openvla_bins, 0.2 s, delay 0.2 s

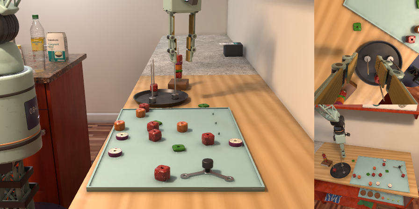R 91 -184 1391, 1 95 31, -94 12 -33, 49. Base. Camera 1308, -3 -95 -30

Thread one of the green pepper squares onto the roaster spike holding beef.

147 160 122 128 116 125 71 128 128 128
